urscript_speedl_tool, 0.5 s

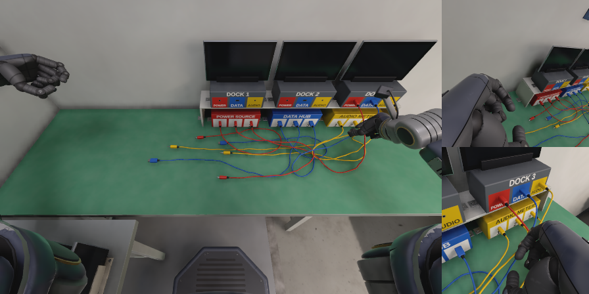R 441 453 398, -29 88 38, 82 2 57, 8, tips 17 30 107, 18 63 108, 6 43 74, -10 40 66, -22 39 59. L -384 268 374, 81 56 -16, -19 -1 -98, 12, tips 18 -28 107, 17 -66 108, 6 -43 74, -10 -40 66, -21 -39 59. Base. Head 0 54. Camera 1408, 0 81 59, 100 0 0

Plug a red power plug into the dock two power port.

speedl(in_tool([0.057, -0.225, 0.079, 0.28, 0.00, -0.56]), a=5) # right
rq_move(234) # right
set_thumb([0.000, 0.000, 0.000]) # right
set_index([0.000, 0.000, 0.000]) # right
set_middle([0.000, 0.000, 0.000]) # right
set_ring([0.000, 0.000, 0.000]) # right
set_little([0.000, 0.000, 0.000]) # right
speedl(in_tool([0.000, 0.000, 0.000, 0.00, 0.00, 0.00]), a=5) # left
rq_move(224) # left
set_thumb([0.000, 0.000, 0.000]) # left
set_index([0.000, 0.000, 0.000]) # left
set_middle([0.000, 0.000, 0.000]) # left
set_ring([0.000, 0.000, 0.000]) # left
set_little([0.000, 0.000, 0.000]) # left
set_base([0.000, 0.000, 0.000])
set_head([0.00, 0.00])
